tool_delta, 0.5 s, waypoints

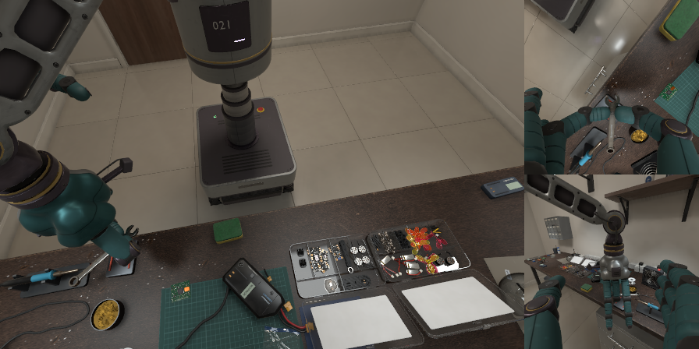R -479 328 337, 69 7 -72, -72 3 -69, 202, tips 0 -119 232, 37 116 235, 0 116 235, -37 116 235. L -338 550 176, 4 100 -4, 74 -6 -67, 7, tips 0 20 208, 37 -150 218, 0 -15 210, -37 -150 217. Camera 620, -2 84 54, 100 3 0

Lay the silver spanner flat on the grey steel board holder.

R500500500500500500500t500500500 L511503522500495501493t500497499i500500500m500504498r500500500
